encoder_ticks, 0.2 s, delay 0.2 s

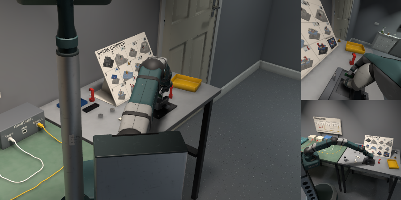R joints 22 64 58 15 40, 805 -259 76, 33 28 -90, 61 -79 -2, 7, tips 15 31 124, 15 62 126, 7 44 74. Torso joints 669. Base. Camera -905 156 1017, 85 -19 -49, -18 -98 6
2294,2778,2707,2221,2498,7,15,31,124,15,62,126,7,44,74,669,0,0,2048

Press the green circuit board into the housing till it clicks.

2294,2760,2717,2230,2498,7,15,31,124,15,63,126,7,44,74,668,0,0,2048
